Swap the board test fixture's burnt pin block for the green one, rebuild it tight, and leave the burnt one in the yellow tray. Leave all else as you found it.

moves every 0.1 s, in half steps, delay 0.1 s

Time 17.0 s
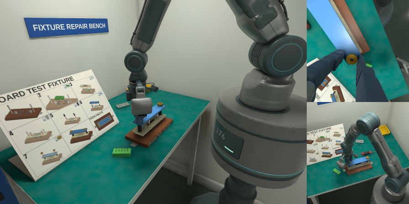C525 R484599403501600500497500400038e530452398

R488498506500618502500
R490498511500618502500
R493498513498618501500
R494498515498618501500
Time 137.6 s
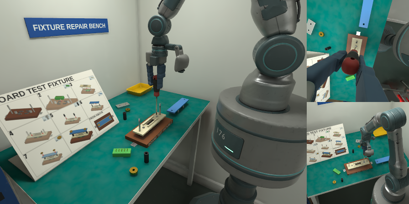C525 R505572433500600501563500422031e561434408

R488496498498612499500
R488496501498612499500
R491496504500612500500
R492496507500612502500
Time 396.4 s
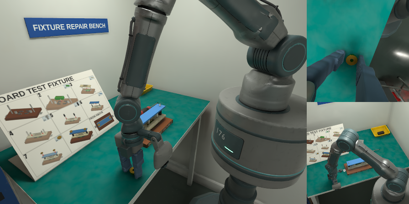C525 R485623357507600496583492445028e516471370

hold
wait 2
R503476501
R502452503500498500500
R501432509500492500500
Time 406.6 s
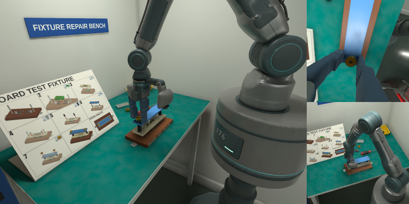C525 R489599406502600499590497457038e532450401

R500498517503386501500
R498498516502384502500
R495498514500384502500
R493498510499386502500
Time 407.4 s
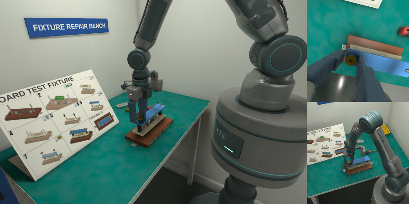C525 R486599410500600500549500587038e532451402

R502498499500496500500
hold
R504496498501500502488
hold
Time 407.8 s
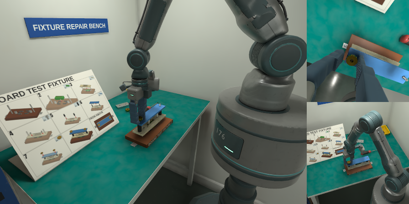C525 R486599410500600500545500589038e532451402

hold
R504498498
R504498500500502500500
R507498496500516500500
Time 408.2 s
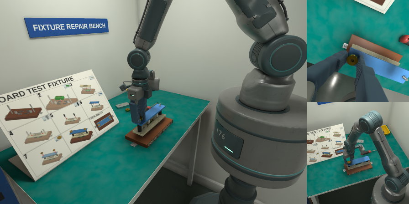C525 R486599410500600501545500589029e532451402

R511498494500538500500
R513498490499568498500
R513498487499596498500
R511498485499614499500
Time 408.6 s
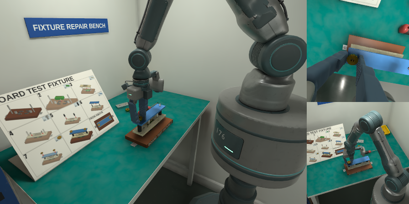C525 R487599409500600501574499568029e532450401

R507498483498618499500
R504498482498618499500
R499498484498618500500
R496498484498618500500
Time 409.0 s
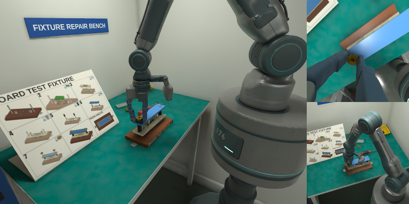C525 R488599406501600501599499489028e532450399

R493498487498618500500
R490498489498618501500
R488498491498618501500
R488498495497618503500
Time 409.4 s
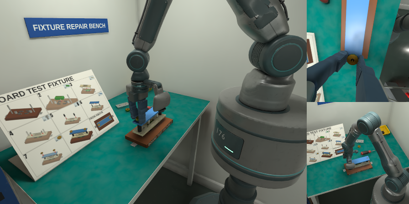C525 R486599403501600501557500418028e531451398

R488498498498618504500
R487498503498620501500
R488498505498620500500
R491498509498618502500
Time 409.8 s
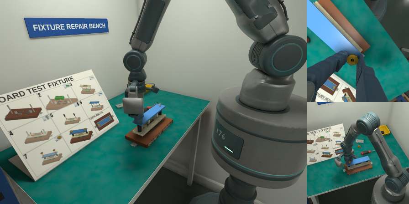C525 R483599403501600500474500403028e530452399

R492498512501618502500
R496498515500618500500
R499498516500618500500
R502498515502618501500
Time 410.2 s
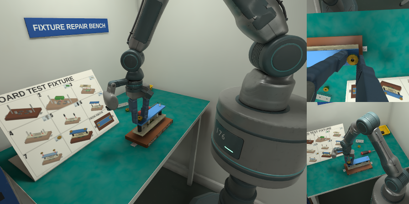C525 R481599405501600499410500456028e530453400

R505498517502618501500
R510498515500618500500
R513498515500618500500
R514498512502618499500
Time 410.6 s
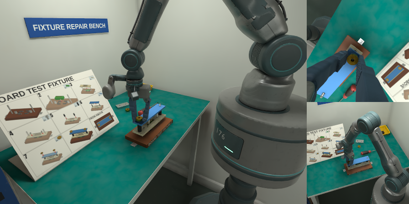C525 R481599408500600499408500540028e530452402

R517498509502618499500
R514498506501602499500
R510498503501580498509
R506498501500548500500
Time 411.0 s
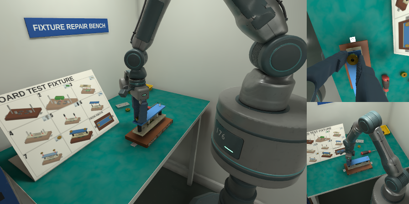C525 R484599410500600500463500593028e531452402

R503498499500520500500
R502498499
hold
R498498498500484500500
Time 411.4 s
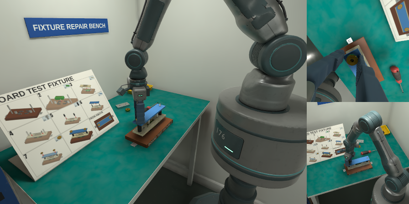C525 R484599410500600500478500598037e531452402

R492498498500462500500
R489498495502432501500
R489498490502402501500
R490496484500386500500
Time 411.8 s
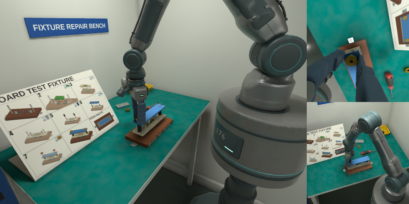C525 R482599410500600501445500584037e530453402

R494496482500382500500
R499496483500382503500
R504498482501382502500
R508498482500382500500
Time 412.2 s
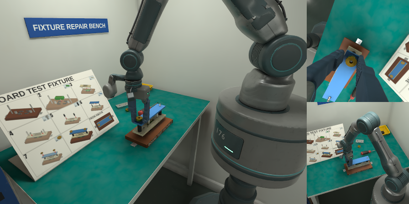C525 R480599406500600500401500514037e529453400

R509498482500382500500
R513496486500382500500
R515496489500382500500
R519498491500382500500
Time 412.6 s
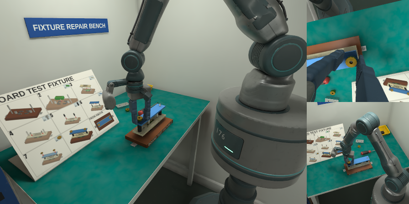C525 R482599403500600500425500434037e530452398

R519498494500382500500
R520498498500382500500
R520498502500382500500
R519498506500382500500
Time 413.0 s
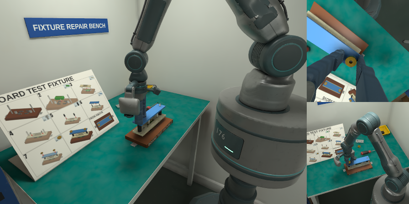C525 R486599402500600500501500400037e531451398

R517496510500382500500
R515496511502382501500
R512498514502382501500
R508498515501382499500
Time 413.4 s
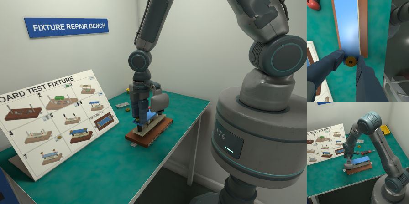C525 R489599404500600500576500435037e533450400

R504498517502382499500
R500498515502380499500
R499498516500380502500
R495498514500382502500
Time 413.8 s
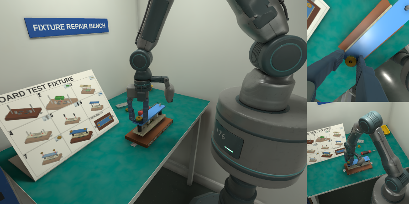C525 R489599408501600500599499516037e532450402

R493498511502382501500
R493496505502396501500
R493496499502420501500
R496496498501452502500
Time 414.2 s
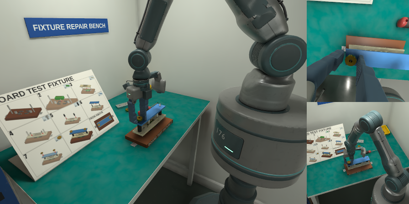C525 R487599410500600500558500581037e532451403

R500498496501480502500
R501498497500496500500
hold
R502498499
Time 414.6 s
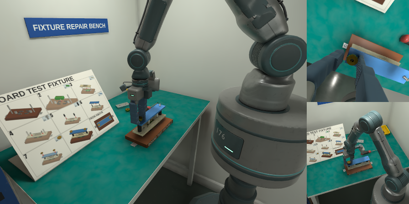C525 R486599410500600500545500589037e532451402

R504498498501500502488
hold
hold
hold
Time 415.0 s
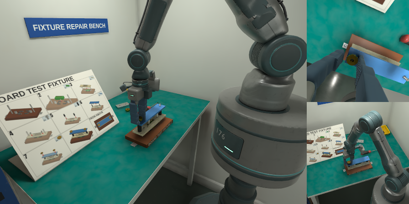C525 R486599410500600501545500589037e532451402

hold
hold
hold
hold
hold
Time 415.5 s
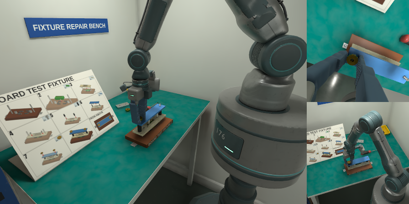C525 R486599410500600501545499589029e532451402

R505496497500516500500
R508496494500538500500
R512496489500568500500
R513496487497596499500
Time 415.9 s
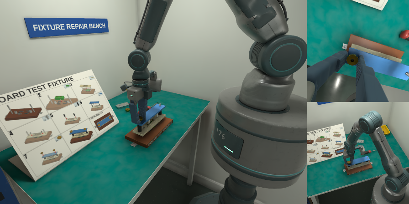C525 R487599409500600501561499579029e532451401

R511496482497614500500
R509496482498618499500
R504496482498618499500
R500496482496618499500
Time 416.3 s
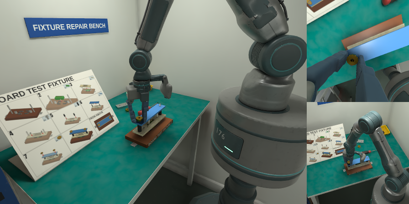C525 R488599406501600501599499511029e532450400

R496496484496618500500
R493496485498618500500
R490496487498620501500
R488496491498620501500
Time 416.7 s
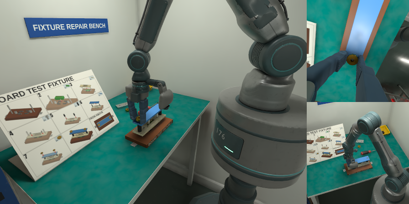C525 R487599404501600500573499432029e531451399

R487496494499618502500
R488496498499618502500
R487496503499618502500
R488496505500618502500
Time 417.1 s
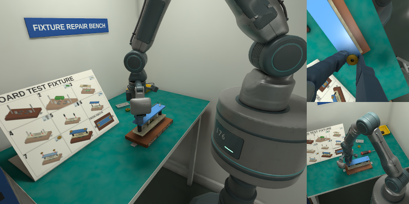C525 R484599403501600500495500400029e530452398

R489496510500618502500
R492496512501618502500
R494496513500618500500
R499496516499618501500
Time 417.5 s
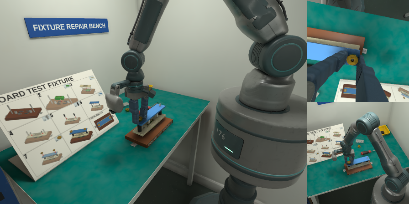C525 R481599405500600500421500438029e529453400

R502496515502618501500
R507496517502618501500
R510496515500618500500
R513496513500618500500
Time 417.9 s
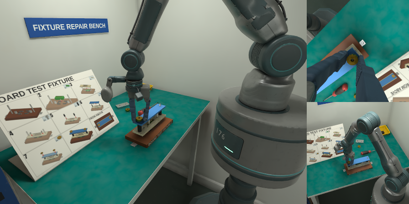C525 R481599408499600499402499520029e530453402

R516496512501618497500
R516496507501616497500
R515496505500602497500
R512496501498580499510
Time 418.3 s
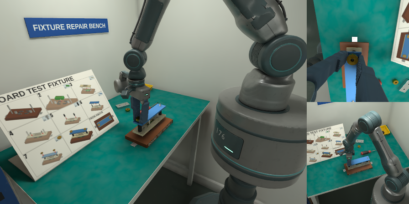C525 R483599410499600500449499586029e531452402

R507496499498550499509
R504496499501522498500
hold
hold
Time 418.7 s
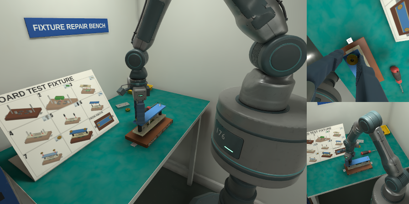C525 R484599410500600500479500598038e531452402

R498498498500484500500
R490498498500460500500
R487498495500430500500
R489498490499404502500
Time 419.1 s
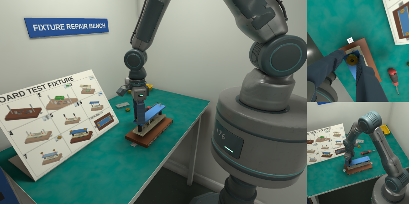C525 R482599410500600500460500592038e530453402

R492496485501388503500
R495496483502382501500
R498498481500380500500
R502498481500382500500
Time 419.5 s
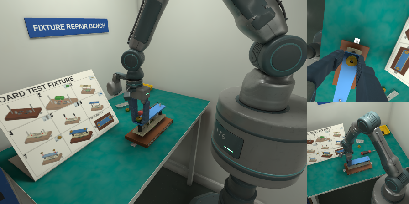C525 R480599407500600500406500535038e529453400

R508498482500382502500
R511496484500382502500
R513496486500382500500
R514498488500382500500
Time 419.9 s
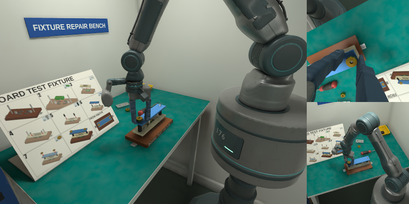C525 R481599404499600500413499451038e530452399

R518498491500382500500
R521498494500382500500
R521496497500382500500
R519498500500382500500
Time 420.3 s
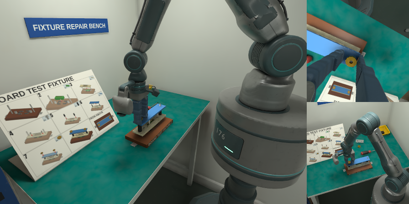C525 R485599402500600499480499402038e531451398

R517498506502382500500
R517498510502380500500
R515496511500380500500
R512498514500382500500
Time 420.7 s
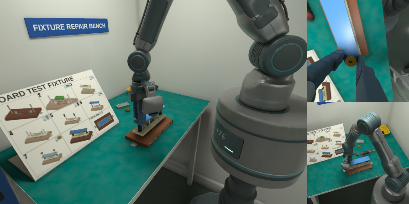C525 R488599403500600500561500421038e532450399

R507498515503382500500
R504498517503382501500
R500496517502382499500
R497498517500382500500
